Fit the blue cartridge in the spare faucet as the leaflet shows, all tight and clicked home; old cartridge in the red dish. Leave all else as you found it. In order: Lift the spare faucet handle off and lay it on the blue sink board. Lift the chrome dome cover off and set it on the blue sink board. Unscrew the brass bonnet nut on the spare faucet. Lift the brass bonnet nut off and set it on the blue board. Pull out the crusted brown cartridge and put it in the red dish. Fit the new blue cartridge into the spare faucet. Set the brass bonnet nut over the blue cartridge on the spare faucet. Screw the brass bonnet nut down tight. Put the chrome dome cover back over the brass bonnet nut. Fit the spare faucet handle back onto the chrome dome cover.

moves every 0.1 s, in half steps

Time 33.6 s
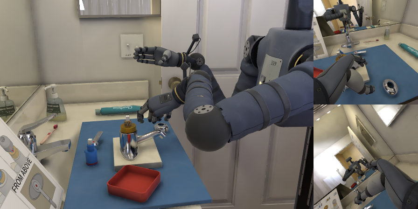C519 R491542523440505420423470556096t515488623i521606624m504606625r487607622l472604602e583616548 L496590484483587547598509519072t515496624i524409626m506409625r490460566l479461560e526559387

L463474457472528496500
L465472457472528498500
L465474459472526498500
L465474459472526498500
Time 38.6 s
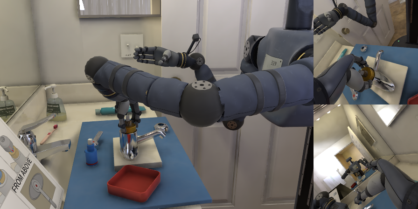C519 R491542523440505420423470556096t515488623i521606624m504606625r487607622l472604602e583616548 L477587458501600499454500411041t515479624i525424625m506422625r490460563l479460557e522547390

Lt502481496r500500497l500500498
L500498500500496500500r500500497l500500498
L500498500500482500500t502482496i498510498l500500498
L500498500500464500500t502483496m500509498r500499497l500499498
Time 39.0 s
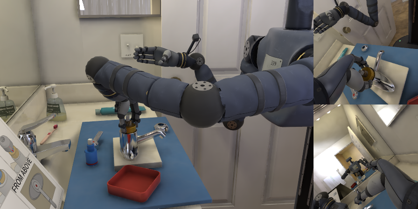C519 R491542523440505420423470556096t515488623i521606624m504606625r487607622l472604602e583616548 L477587458501600499459500409041t515480624i525425625m506422625r490460560l479460554e523547388

L498500498500434502500m499508498l500499498e522500438
L498500498500408502500t502484496r500499498l500499498
L499498496500402500500t501484497i498510499r500499498
L499500496500406500500e525472447
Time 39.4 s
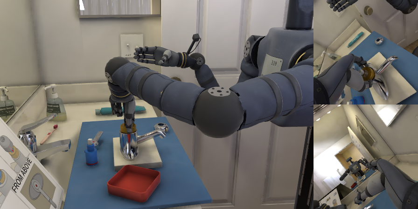C519 R491542523440505420423469556096t515488623i521606624m504606625r487607622l472604602e583616548 L477587458501600499517499401041t516479624i524424625m506422625r490459557l478459552e529546375

L496500498500410502500t500486497r499499499l500499499
L497500496500414502500m500508498r499498499
L497500496500416500500t499486497e500488498
L497500494498412500500
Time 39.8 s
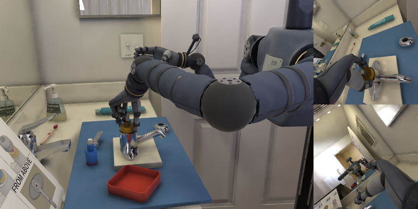C519 R491542523440505420423470556096t515488623i521606624m504606625r487607622l472604602e583616548 L477586459501600501573500431041t517479624i524423626m506422625r490457556l478458551e531541370

L497500494496406499500
L497500494496400499500
L497500492496394501500
L497500492496392501500t497486497
